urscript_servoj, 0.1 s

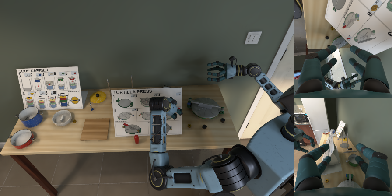R joints 25 36 -11 113 78 -51 65, 574 -131 357, 63 75 -18, 77 -64 0, 63, tips 19 -40 131, 19 39 132, -19 40 131, -19 -40 131. L joints 35 35 -18 108 74 -89 -146, 514 134 254, 26 -62 -74, 95 3 31, 32, tips 18 24 131, 19 -24 131, -19 -24 131, -19 24 131. Torso joints 739. Base. Camera -74 588 1080, 63 -31 -71, -47 -88 -4
servoj([0.4414, 0.6297, -0.1841, 1.9703, 1.3594, -0.8843, 1.1404]) # right
rq_move(111) # right
set_thumb([0.019, -0.040, 0.131]) # right
set_index([0.019, 0.039, 0.132]) # right
set_middle([-0.019, 0.040, 0.131]) # right
set_ring([-0.019, -0.040, 0.131]) # right
servoj([0.6069, 0.6135, -0.3149, 1.8860, 1.2948, -1.5598, -2.5489]) # left
rq_move(182) # left
set_thumb([0.018, 0.024, 0.131]) # left
set_index([0.019, -0.024, 0.131]) # left
set_middle([-0.019, -0.024, 0.131]) # left
set_ring([-0.019, 0.024, 0.131]) # left
set_torso([0.739])
set_base([0.000, 0.000, 0.0000])

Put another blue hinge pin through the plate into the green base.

servoj([0.4416, 0.6296, -0.1846, 1.9708, 1.3584, -0.8842, 1.1413]) # right
set_index([0.019, 0.040, 0.132]) # right
set_middle([-0.019, 0.040, 0.132]) # right
rq_move(183) # left
set_middle([-0.019, -0.023, 0.131]) # left
set_base([0.015, 0.047, -0.0307])
